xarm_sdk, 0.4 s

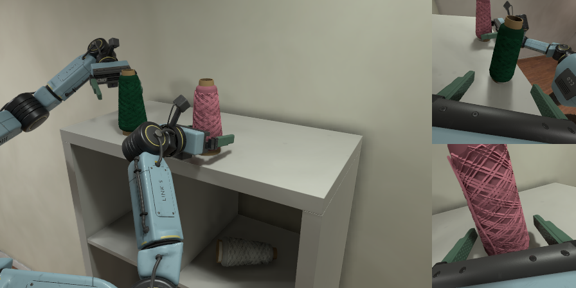R 579 -220 415, 96 19 -19, 19 -98 0, 110. L 523 117 472, -19 -87 -46, -97 23 -2, 110. Camera 62 -820 701, 62 69 -37, 74 -67 0
right.set_servo_cartesian([579.3, -219.5, 414.6, 178.9, -79.3, 12.3])
right.set_gripper_position(847)
left.set_servo_cartesian([523.5, 117.3, 471.6, -177.1, -62.9, -105.8])
left.set_gripper_position(848)

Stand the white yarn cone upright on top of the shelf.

right.set_servo_cartesian([561.1, -223.4, 418.6, 178.8, -79.2, 12.4])
right.set_gripper_position(850)
